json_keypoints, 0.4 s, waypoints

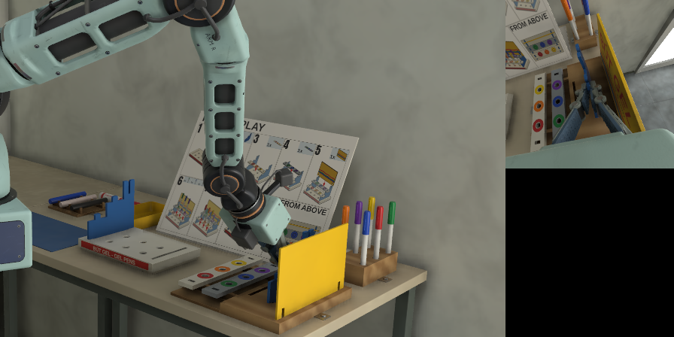R 592 20 61, 63 25 -73, 37 -93 0, 5. Base. Camera -196 -1159 567, 50 84 -23, 86 -50 5
{"arm": {"points": [516.1, -10.0, 149.3, 587.5, 31.6, 61.5, 596.5, 8.6, 61.4]}, "base": [0.0, 0.0, 0.000]}

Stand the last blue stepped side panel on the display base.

{"arm": {"points": [505.3, 16.2, 181.2, 577.6, 55.6, 93.4, 585.0, 37.0, 93.3]}, "base": [0.0, 0.1, 0.000]}
